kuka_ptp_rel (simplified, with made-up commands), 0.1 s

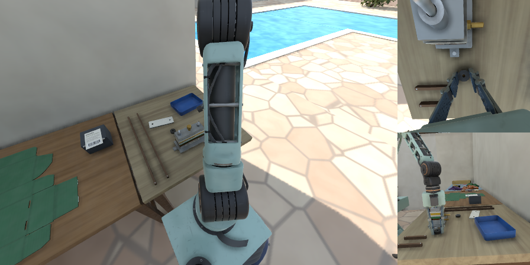R joints 28 32 -8 110 8 39 -145, 410 -261 25, 0 1 -100, 97 23 1, 31. Torso joints 295. Camera -16 94 626, 54 -34 -77, -54 -84 0

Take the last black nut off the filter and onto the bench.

PTP_REL {A1 -0.01, A2 0.01, A3 -0.02, A4 0.01, A5 -0.02, A6 -0.08, A7 0.04}
GRIP(70.8)
